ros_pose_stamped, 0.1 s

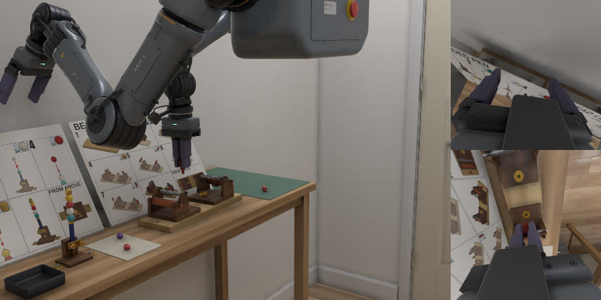R 371 -21 149, -1 0 -100, -100 -8 1, 13. L 615 291 344, 48 21 -85, 26 -96 -9, 94. Base. Camera -584 1007 464, 61 -77 -20, -79 -61 -2
right_pose: {position: {x: 0.3710, y: -0.0211, z: 0.1491}, orientation: {x: 0.733, y: -0.680, z: -0.001, w: 0.003}}
right_gripper: {position: 0.0126}
left_pose: {position: {x: 0.6145, y: 0.2914, z: 0.3443}, orientation: {x: -0.955, y: -0.118, z: -0.260, w: 0.077}}
left_gripper: {position: 0.0940}
base: {forward: 0.0000, left: 0.0000, turn_left: 0.000}

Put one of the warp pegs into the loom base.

right_pose: {position: {x: 0.3667, y: 0.0306, z: 0.1380}, orientation: {x: 0.734, y: -0.680, z: -0.002, w: 0.000}}
right_gripper: {position: 0.0004}
left_pose: {position: {x: 0.6143, y: 0.2914, z: 0.3442}, orientation: {x: -0.955, y: -0.117, z: -0.260, w: 0.077}}
base: {forward: 0.0001, left: 0.0000, turn_left: 0.000}
